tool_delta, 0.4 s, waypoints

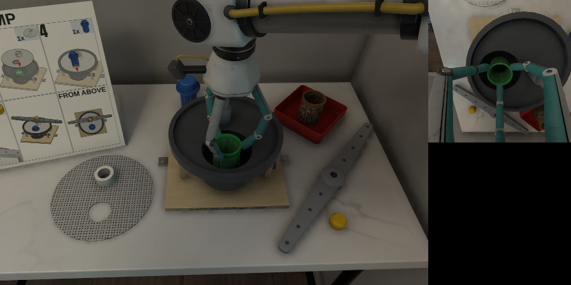R 31 458 397, 0 100 0, 47 0 88, 48, tips 0 -30 198, 27 16 199, -26 16 199. Base. Camera 560, 1 75 66, 100 -1 0

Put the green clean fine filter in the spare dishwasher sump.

R500500514500501500485t500516497i478486493m521487493 B500500500
